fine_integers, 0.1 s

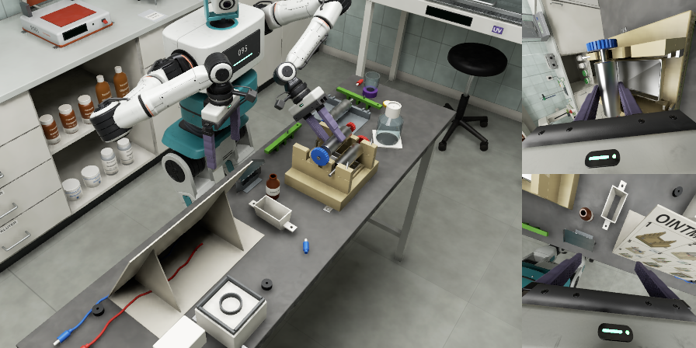R 320 -320 225, 0 0 -100, 18 -98 0, 128. L 515 -17 151, 77 -2 -64, -64 3 -77, 43. Base. Camera 1046 -1166 1122, -43 61 -66, 82 58 0
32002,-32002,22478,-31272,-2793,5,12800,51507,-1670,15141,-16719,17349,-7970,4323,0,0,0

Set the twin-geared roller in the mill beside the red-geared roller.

31969,-32003,22489,-31271,-2792,0,12800,51424,-1727,14739,-16708,17331,-8000,3317,-21,1,1
